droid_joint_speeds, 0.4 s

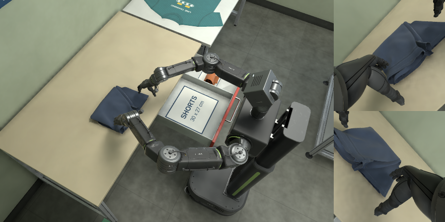R joints 88 14 -87 67 67 -68 48, 652 -12 895, -11 3 -99, 98 16 -11, 81, tips 13 -10 103, 18 89 104, 3 89 105, -11 90 102, -23 87 86. L joints 105 40 -116 75 93 -49 30, 654 231 895, -12 -4 -99, -98 14 11, 81, tips 13 10 103, 17 -89 104, 3 -90 105, -11 -90 102, -23 -85 87. Torso joints 625. Base. Camera 201 748 2158, 20 -48 -86, -89 -45 5

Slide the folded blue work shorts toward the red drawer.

[-0.15, -0.20, -0.01, -0.35, -0.02, 0.13, -0.14, 0.00, 0.000, 0.000, 0.000, 0.000, 0.000, 0.000, 0.000, 0.000, 0.000, 0.000, 0.000, 0.000, 0.000, 0.000, 0.000, -0.20, -0.14, 0.03, -0.22, 0.01, 0.06, -0.08, 0.00, 0.000, 0.000, 0.000, 0.000, 0.000, 0.000, 0.000, 0.000, 0.000, 0.000, 0.000, 0.000, 0.000, 0.000, 0.000, 0.000, 0.000, 0.000, 0.000]
